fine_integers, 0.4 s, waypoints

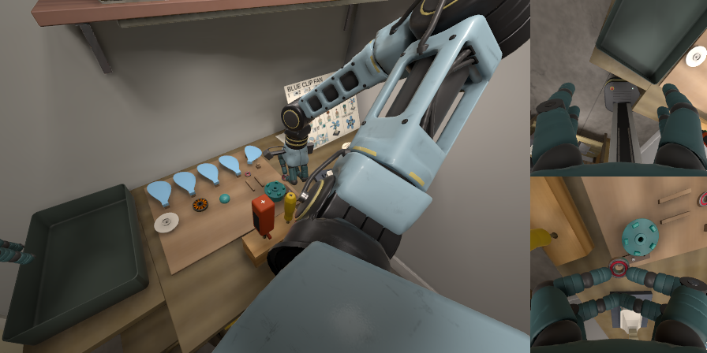R 232 -520 934, -1 -1 -100, 69 -72 0, 15, tips 19 -15 109, 19 16 109, -19 6 108, -19 -4 108. L 509 47 1079, 0 0 -100, 0 -100 0, 112, tips 19 66 131, 19 -66 131, -19 -66 131, -19 66 131. Base. Head -62 45. Camera 91 -74 1401, 33 -62 -71, -88 -47 0
23232,-51965,93418,29086,11726,-187,1466,1859,-1507,10855,1857,1579,10869,-1857,566,10758,-1857,-430,10788,50937,4651,107940,-31403,1,41,11170,1857,6610,13104,1857,-6608,13104,-1857,-6608,13104,-1857,6614,13102,0,0,0,-10814,7842

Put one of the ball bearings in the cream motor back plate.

13923,-63308,100937,30649,6834,-528,0,1859,-560,10209,1857,-14,9670,-1857,-626,9683,-1857,766,9700,50944,4643,107942,-31393,1,27,11170,1857,6611,13104,1857,-6608,13104,-1857,-6608,13104,-1857,6614,13101,0,16,0,-10811,7842
